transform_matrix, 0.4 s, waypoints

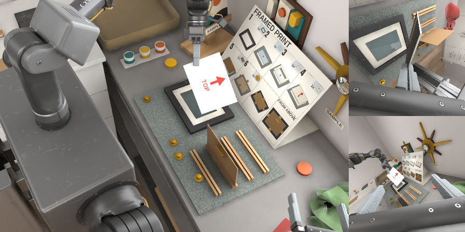R 471 -363 339, 55 82 -14, 77 -57 -27, 110. L 570 260 194, -34 -53 -78, -50 -59 63, 1. Base. Camera 4 -521 1165, 32 51 -80, 85 -52 0
right matrix: 0.307 0.774 0.554 0.471 -0.041 -0.571 0.820 -0.363 0.951 -0.274 -0.143 0.339; gripper: 0.110
left matrix: 0.794 -0.504 -0.341 0.570 -0.605 -0.595 -0.529 0.260 0.064 0.626 -0.777 0.194; gripper: 0.001
base: 0.000 0.000 0.000

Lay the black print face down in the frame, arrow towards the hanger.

right matrix: 0.306 0.774 0.554 0.471 -0.041 -0.571 0.820 -0.363 0.951 -0.274 -0.143 0.339
left matrix: 0.866 -0.292 -0.406 0.556 -0.476 -0.731 -0.489 0.264 -0.154 0.617 -0.772 0.186; gripper: 0.000
base: 0.000 0.000 0.001
